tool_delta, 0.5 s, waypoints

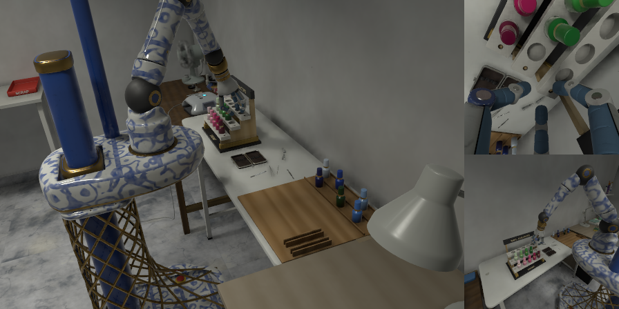R -34 608 1574, 27 96 9, 86 -29 43, 33, tips 0 -24 146, 22 12 146, -21 12 146. Base. Camera 778, -4 46 89, 100 9 0

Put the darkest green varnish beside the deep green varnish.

R300516533500500464501t500500500i500500500m499501500 B500500500
